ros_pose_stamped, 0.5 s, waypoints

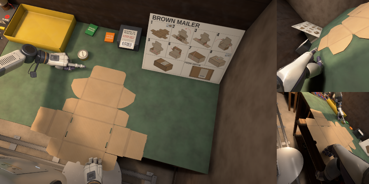R 108 -123 905, -7 -5 -100, 83 55 -9, 68, tips 15 13 124, 21 96 125, 4 96 125, -12 97 122, -28 97 106. L 581 179 869, 8 -25 -97, -30 92 -26, 0, tips 27 -84 88, 27 -146 94, 5 -40 64, -10 -38 59, -21 -38 54. Base. Camera 208 -292 1871, 32 7 -94, 25 -97 1
right_pose: {position: {x: 0.1077, y: -0.1227, z: 0.9055}, orientation: {x: -0.472, y: -0.880, z: 0.038, w: 0.020}}
right_gripper: {position: 0.0677}
right_thumb: {thumb_x: 0.0154, thumb_y: 0.0132, thumb_z: 0.1245}
right_index: {index_x: 0.0210, index_y: 0.0961, index_z: 0.1253}
right_middle: {middle_x: 0.0039, middle_y: 0.0958, middle_z: 0.1253}
right_ring: {ring_x: -0.0125, ring_y: 0.0969, ring_z: 0.1217}
right_little: {little_x: -0.0281, little_y: 0.0973, little_z: 0.1060}
left_pose: {position: {x: 0.5810, y: 0.1792, z: 0.8685}, orientation: {x: -0.158, y: 0.979, z: -0.130, w: 0.019}}
left_gripper: {position: 0.0000}
left_thumb: {thumb_x: 0.0267, thumb_y: -0.0835, thumb_z: 0.0876}
left_index: {index_x: 0.0273, index_y: -0.1459, index_z: 0.0942}
left_middle: {middle_x: 0.0050, middle_y: -0.0401, middle_z: 0.0641}
left_ring: {ring_x: -0.0097, ring_y: -0.0380, ring_z: 0.0585}
left_little: {little_x: -0.0208, little_y: -0.0376, little_z: 0.0542}
base: {forward: 0.0000, left: 0.0000, turn_left: 0.000}

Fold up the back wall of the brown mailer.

right_pose: {position: {x: 0.1080, y: -0.1236, z: 0.8942}, orientation: {x: -0.472, y: -0.881, z: 0.038, w: 0.020}}
right_thumb: {thumb_x: 0.0153, thumb_y: 0.0133, thumb_z: 0.1245}
right_index: {index_x: 0.0204, index_y: 0.0959, index_z: 0.1252}
right_middle: {middle_x: 0.0039, middle_y: 0.0963, middle_z: 0.1253}
right_ring: {ring_x: -0.0125, ring_y: 0.0967, ring_z: 0.1217}
right_little: {little_x: -0.0281, little_y: 0.0974, little_z: 0.1062}
left_pose: {position: {x: 0.5812, y: 0.1796, z: 0.8682}, orientation: {x: -0.158, y: 0.979, z: -0.129, w: 0.020}}
left_thumb: {thumb_x: 0.0266, thumb_y: -0.0835, thumb_z: 0.0875}
left_index: {index_x: 0.0268, index_y: -0.1455, index_z: 0.0951}
left_middle: {middle_x: 0.0050, middle_y: -0.0401, middle_z: 0.0640}
left_ring: {ring_x: -0.0097, ring_y: -0.0379, ring_z: 0.0586}
left_little: {little_x: -0.0213, little_y: -0.0376, little_z: 0.0540}
base: {forward: 0.0000, left: 0.0001, turn_left: 0.000}
